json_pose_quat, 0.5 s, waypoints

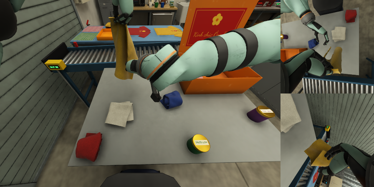R 532 5 245, 76 -24 -60, 32 95 3, 34, tips 13 16 105, 18 63 105, 4 63 105. L 615 81 388, 59 49 -64, 38 53 76, 0, tips 10 -32 105, 18 -38 104, 3 -40 107. Base. Head 0 36. Camera 212 0 474, 64 0 -77, 0 -100 0
{"right": {"position": [0.532, 0.005, 0.245], "rotation": [0.444, 0.151, 0.881, -0.059], "gripper": 0.034, "thumb": [0.013, 0.016, 0.105], "index": [0.018, 0.063, 0.105], "middle": [0.004, 0.063, 0.105]}, "left": {"position": [0.615, 0.081, 0.388], "rotation": [0.211, 0.312, 0.850, 0.368], "gripper": 0.000, "thumb": [0.010, -0.032, 0.105], "index": [0.018, -0.038, 0.104], "middle": [0.003, -0.040, 0.107]}, "base": [0.000, 0.000, 0.000], "head": [0.001, 0.621]}

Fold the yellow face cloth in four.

{"right": {"position": [0.527, 0.030, 0.233], "rotation": [0.516, 0.058, 0.850, -0.088]}, "left": {"position": [0.614, 0.082, 0.387], "rotation": [0.201, 0.283, 0.860, 0.375], "thumb": [0.019, -0.073, 0.079], "index": [0.014, -0.014, 0.088], "middle": [0.005, -0.024, 0.096]}}
